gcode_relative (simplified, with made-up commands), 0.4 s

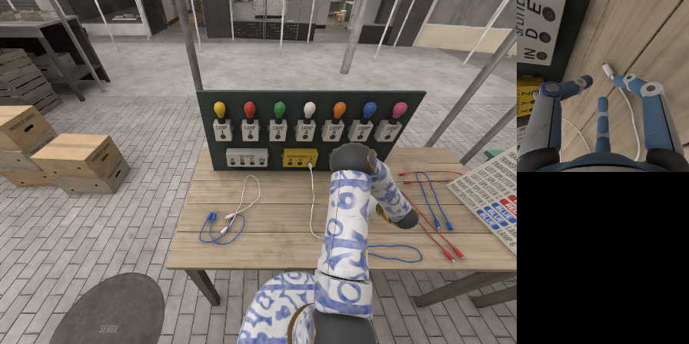R 542 -303 71, 76 -1 -65, -65 1 -76, 36, tips 0 -26 147, 22 13 147, -23 13 147. Base. Head 0 46. Camera 21 151 775, 70 0 -72, 0 -100 0

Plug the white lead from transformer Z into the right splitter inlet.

G91 G1 X39.5 Y-2.7 Z-30.0 A0.1 B0.0 C-9.7 S35.6
